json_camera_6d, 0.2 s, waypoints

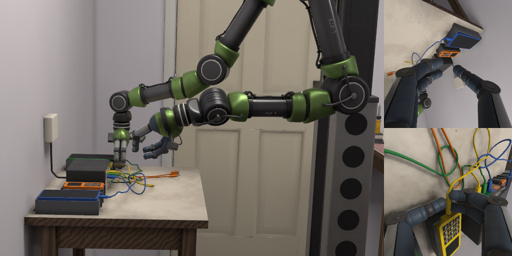R -246 136 2023, 2 87 -49, 8 -49 -87, 2, tips 0 -10 128, 12 9 130, -12 9 131. L -132 57 1577, -60 59 53, -78 -31 -54, 17, tips 0 17 146, 12 -16 147, -12 -17 147. Base. Camera 1347, 3 -98 -17
{"right": {"position": [-0.246, 0.136, 2.023], "rotation": [0.996, 0.026, 0.081, 0.083, -0.495, -0.865], "gripper": 0.002, "thumb": [0.000, -0.010, 0.128], "index": [0.012, 0.009, 0.130], "middle": [-0.012, 0.009, 0.131]}, "left": {"position": [-0.132, 0.057, 1.577], "rotation": [0.154, 0.742, -0.652, -0.784, -0.310, -0.538], "gripper": 0.017, "thumb": [0.000, 0.017, 0.146], "index": [0.012, -0.016, 0.147], "middle": [-0.012, -0.017, 0.147]}, "base": [0.000, 0.000, 0.000]}

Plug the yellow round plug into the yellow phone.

{"right": {"position": [-0.254, 0.134, 2.023], "rotation": [0.996, 0.031, 0.082, 0.087, -0.493, -0.865], "gripper": 0.000, "thumb": [0.000, 0.002, 0.120], "index": [0.012, -0.001, 0.125], "middle": [-0.012, -0.001, 0.125]}, "left": {"position": [-0.132, 0.057, 1.577], "rotation": [0.155, 0.743, -0.652, -0.784, -0.309, -0.538], "gripper": 0.017, "thumb": [0.000, 0.018, 0.145], "index": [0.012, -0.017, 0.147], "middle": [-0.012, -0.017, 0.147]}, "base": [0.000, 0.000, 0.000]}
